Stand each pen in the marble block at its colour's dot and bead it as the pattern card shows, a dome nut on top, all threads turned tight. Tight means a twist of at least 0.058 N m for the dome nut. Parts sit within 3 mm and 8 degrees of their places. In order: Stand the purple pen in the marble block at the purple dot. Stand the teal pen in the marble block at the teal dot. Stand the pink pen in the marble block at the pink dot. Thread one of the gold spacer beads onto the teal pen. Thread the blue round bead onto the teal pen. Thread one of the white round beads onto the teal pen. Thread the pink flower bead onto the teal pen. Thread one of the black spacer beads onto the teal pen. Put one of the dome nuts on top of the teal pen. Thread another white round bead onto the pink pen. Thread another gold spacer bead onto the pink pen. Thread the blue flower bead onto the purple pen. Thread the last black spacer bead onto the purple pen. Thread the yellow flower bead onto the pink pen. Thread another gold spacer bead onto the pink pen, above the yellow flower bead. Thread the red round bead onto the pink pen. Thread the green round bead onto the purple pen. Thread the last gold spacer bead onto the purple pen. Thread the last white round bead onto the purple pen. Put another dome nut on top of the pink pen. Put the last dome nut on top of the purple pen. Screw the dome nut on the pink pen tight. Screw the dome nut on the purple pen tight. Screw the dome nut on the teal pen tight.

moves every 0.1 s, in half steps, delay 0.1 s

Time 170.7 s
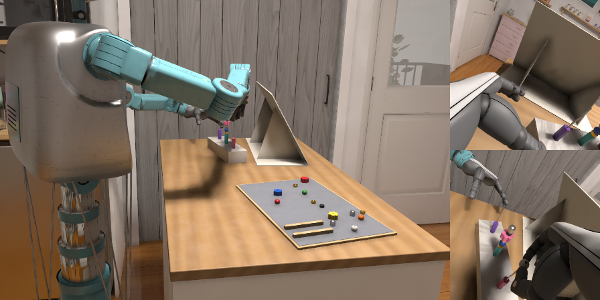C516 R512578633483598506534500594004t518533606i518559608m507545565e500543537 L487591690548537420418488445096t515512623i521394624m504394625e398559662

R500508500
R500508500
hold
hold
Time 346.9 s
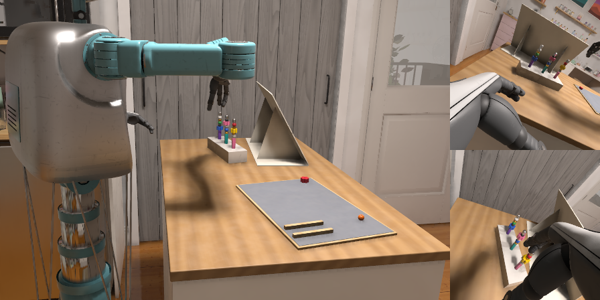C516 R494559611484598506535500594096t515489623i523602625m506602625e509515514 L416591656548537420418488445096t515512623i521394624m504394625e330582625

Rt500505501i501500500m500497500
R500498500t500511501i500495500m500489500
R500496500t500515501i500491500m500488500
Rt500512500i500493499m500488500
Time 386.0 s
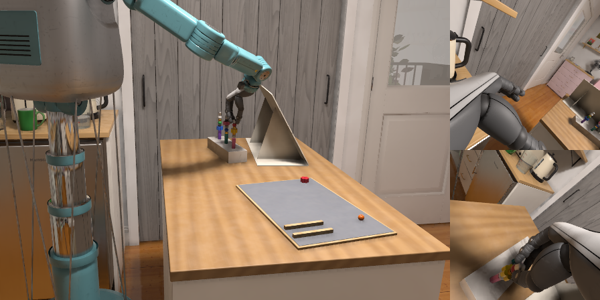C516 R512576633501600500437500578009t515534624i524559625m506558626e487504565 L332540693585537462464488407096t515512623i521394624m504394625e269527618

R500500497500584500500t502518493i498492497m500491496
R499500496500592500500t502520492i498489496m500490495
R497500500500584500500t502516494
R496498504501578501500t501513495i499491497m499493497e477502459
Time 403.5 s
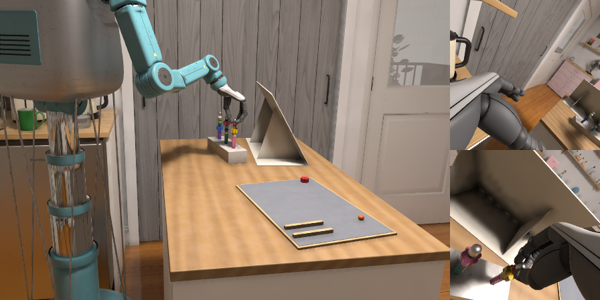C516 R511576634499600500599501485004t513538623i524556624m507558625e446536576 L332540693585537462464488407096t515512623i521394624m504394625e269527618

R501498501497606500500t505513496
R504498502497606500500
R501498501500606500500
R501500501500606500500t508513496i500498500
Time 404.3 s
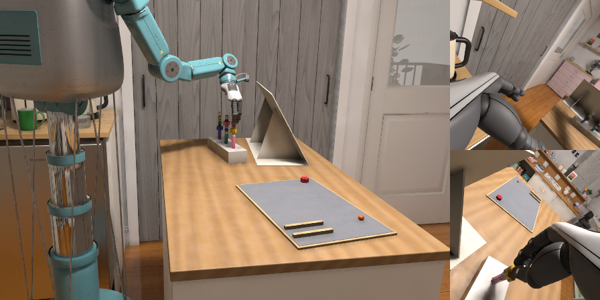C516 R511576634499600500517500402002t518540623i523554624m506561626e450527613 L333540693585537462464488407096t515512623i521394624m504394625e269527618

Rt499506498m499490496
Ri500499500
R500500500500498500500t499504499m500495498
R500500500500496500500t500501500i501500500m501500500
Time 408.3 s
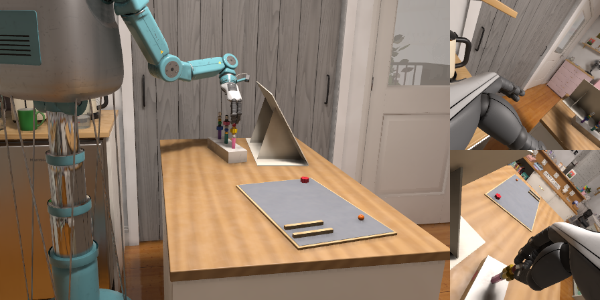C516 R511576634499600500518500402004t513538623i524556624m506557625e450527613 L332540693585537462464488407096t515512623i521394624m504394625e269527618

R500498500500494500500t500499500i500501500m500501500
R500500500500494500500t500499500i500502500m500502500
R500500500500478500500t500499500i500503500m500502500
R500500500500448500500t500498500i500503500m500503500
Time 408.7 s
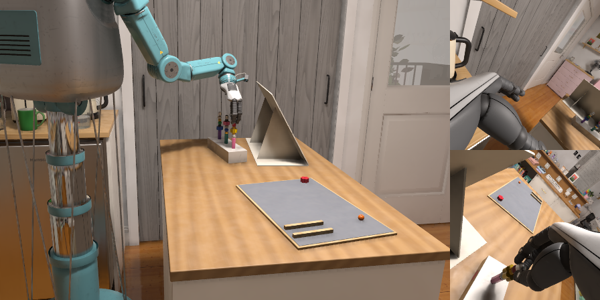C516 R511576634499600500526500403008t513536624i524558625m506560626e449528612 L332540693585537462464488407096t515512623i521394624m504394625e269527618

R499500499500426500500t500496500i500504500m500504500e476536428
R497500497500418500500
R499500499500416500500t501497500
R499502499500416500500t502498500m501501499
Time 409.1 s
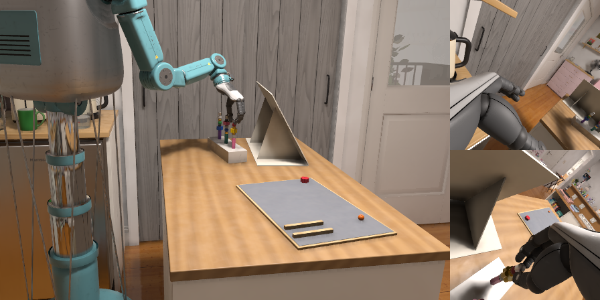C516 R511576634500600499575500433016t513532624i524562625m506564626e445535595 L332540692585537462464488407096t515512623i521394624m504394625e269527618

R499502499500418500500t502498500i500501500e502510402
R499500499501418501500i500501501
R499500499501432501500
R501500499503464500500
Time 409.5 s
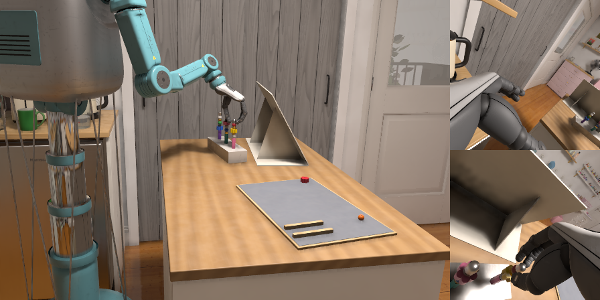C516 R511576634500600499599500485018t514530624i524563625m507564625e446536576 L332540692585537462464488407096t515512623i521394624m504394625e269527618

Rt501499501
R500500500
hold
R500500500500502500500t500505500i500494500m500496500
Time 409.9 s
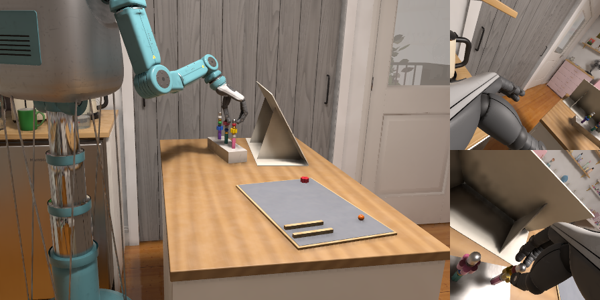C516 R511576634500600500599500490019t515529625i524563626m507564625e446536575 L332540693585537462464488407096t515512623i521394624m504394625e269527618

R500500500500504500500t500506500
R500500500500506500500t500506500i500494500m500496501
R500500500500508500500t500505500i500496500m500495501
R501500501500508500500m500495500
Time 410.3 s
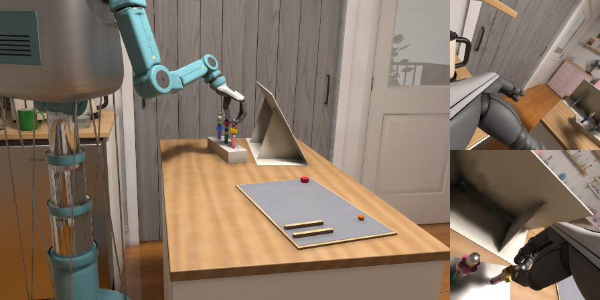C516 R511576634500600500599500486008t515535625i524557626m507560626e446536576 L332540693585537462464488407096t515512623i521394624m504394625e269527618

R500500500500508500500t500508497i499495498m500497498
R500500500500508500500t501514494i498493497m499495496
R500500500500506500500t501512496i498495498m499497497
R501500501500524500500m499495498
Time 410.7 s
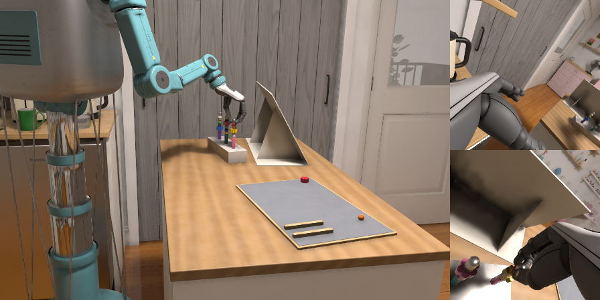C516 R511576634500600500598500480004t515538624i524555625m506559625e446536578 L332540693585537462464488407096t515512623i521394624m504394625e269527618

R501500501499564501500t501510497i499495498m500494498
R501500501499596501500e499492608
R500500503500606500500t503511496i499494498m500493497
R501500501499608499500t504512496m500492497
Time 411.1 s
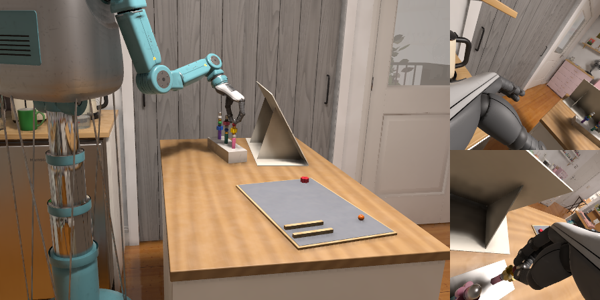C516 R511576634499600501570501429004t513538624i524554625m506560625e445535597 L332540693585537462464488407096t515512623i521394624m504394625e269527618

R503500500497608500500t505513495m500491496
R500500500499588501500t504513496i499498499
R499498501499546501500t503512496m499491496
Ri500501500
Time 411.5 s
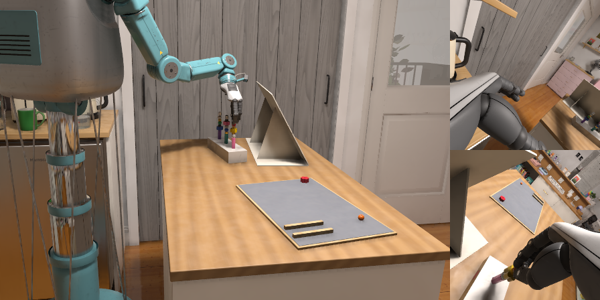C516 R511576634499600500518500402002t514539624i523551624m507561626e450527614 L332540693585537462464488407096t515512623i521394624m504394625e269527618

hold
Rt503510496m499489495
Rt503508497m500490496
R500500500501498499500t501503499m500496498
R500500500501496499500t500499500m500501500
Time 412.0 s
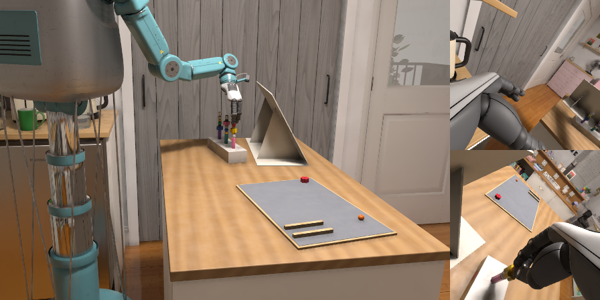C516 R511576634499600500517500402002t515539623i523552624m506561626e450527614 L332540693585537462464488407096t515512623i521394624m504394625e269527618

R500500500500494500500t500499500i500501500
R500500500500490500500t500498500i500503500m500502500
R499500499500470500500t500498500i500504500m500502500
R499500499500442500500t500495500i500507501m500504500
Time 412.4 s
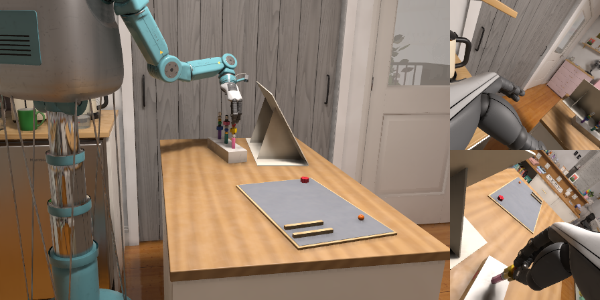C516 R511576634499600500525500403006t514537624i523553624m506564626e449529611 L332540693585537462464488407096t515512623i521394624m504394625e269527618

R497500497500426500500t501494500i501510501e479534428
R497500500500424500500m500501499
R499500499500424500500t501497501i500505501m500498500
R499500499500426500500t500498501i500502501m500497500
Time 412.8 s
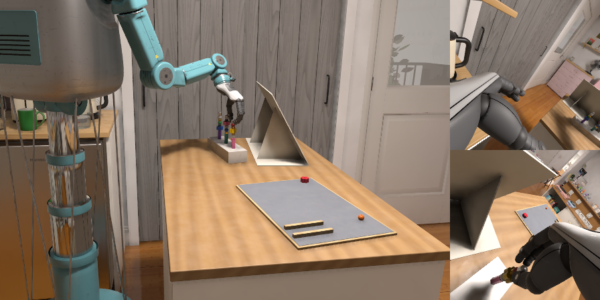C516 R511576634499600500570500429018t515531624i524562625m506566625e445535595 L332540692585537462464488407096t515512623i521394624m504394625e269527618

R499500499500448500500m500498500
hold
hold
R501500501
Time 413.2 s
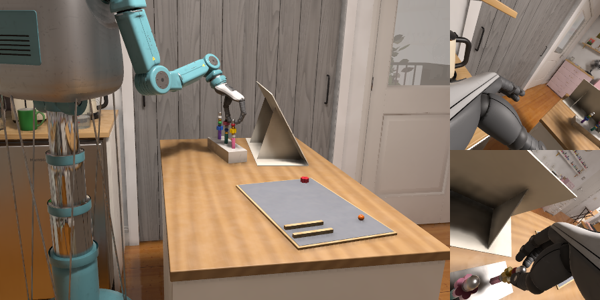C516 R511576634500600499588500453019t515530625i524564625m506564626e444536588 L332540692585537462464488407096t515512623i521394624m504394625e269527618

Rt500502500i500498500m500498500
R497500500t500506500i500495500m500495500
R493500498500504500500i500495500m500495500
R496500498500508500500t500505500i500495500m500495500
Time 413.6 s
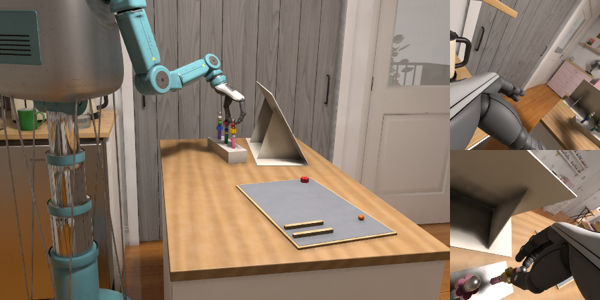C516 R511576634500600499588500452013t515533625i524561626m506561626e444537588 L332540693585537462464488407096t515512623i521394624m504394625e269527618

R499500499500508500500t500503499i500498499m500498499
R500500500500508500500t501513496i499494498m500494497
R500500500500508500500t501515494m500493496
R501500501500506500500t501514495i499495498
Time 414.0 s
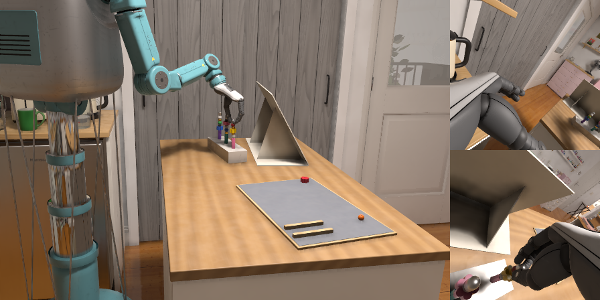C516 R510576634500600500585500447005t516537624i524556624m506559625e443536590 L332540693585537462464488407096t515512623i521394624m504394625e269527618

R503500500500510500500t501514495i499494498m499491496
R504500502500542500500m499490496
R505500503500580500500e519478585
R504500504500602500500t501515494m500489495
